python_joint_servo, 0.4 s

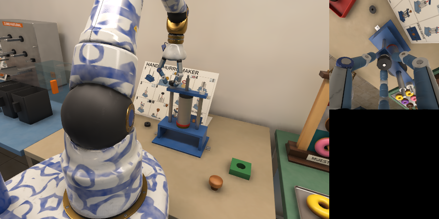R joints -16 30 -13 88 7 63 71, 558 62 269, 0 1 -100, 35 -94 0, 38, tips 0 -27 146, 23 13 147, -24 13 147. Torso joints 579. Base. Camera -162 -204 511, 83 34 -44, 40 -91 5
arm.servo_j([-0.280, 0.519, -0.223, 1.533, 0.131, 1.099, 1.241])
arm.gripper.move(0.038)
arm.move_thumb(0.000, -0.027, 0.146)
arm.move_index(0.023, 0.013, 0.147)
arm.move_middle(-0.024, 0.013, 0.147)
torso.move(0.579)
base.move(0.000, 0.000, 0.000)

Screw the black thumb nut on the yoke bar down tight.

arm.servo_j([-0.131, 0.513, -0.017, 1.530, 0.022, 1.105, 0.349])
